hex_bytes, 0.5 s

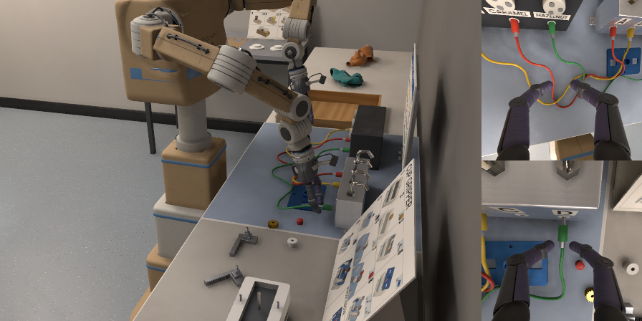R 201 743 1162, 30 95 -8, -29 1 -96, 24, tips 0 -20 146, 0 20 146. L 219 652 1547, 24 93 -29, -29 -22 -93, 28, tips 0 22 146, 0 -22 147. Base. Camera 1647, -1 46 89, 100 2 0

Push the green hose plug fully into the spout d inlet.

8057FC802800800800FFF8008EC7B48006A477C800800800800800800C70800800800800800800800800800
